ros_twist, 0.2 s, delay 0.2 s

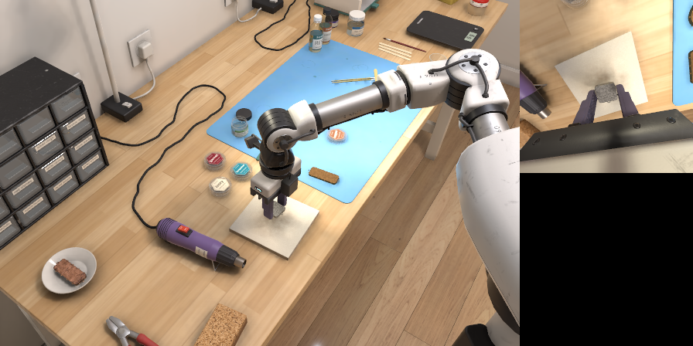R 596 297 55, 0 -1 -100, 64 -77 0, 37. Camera -65 450 886, 67 -12 -73, -17 -99 0

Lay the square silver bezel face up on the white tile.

twist: {linear: {x: -0.005, y: 0.000, z: -0.066}, angular: {x: 0.00, y: 0.00, z: 0.00}}
gripper: {position: 0.027}
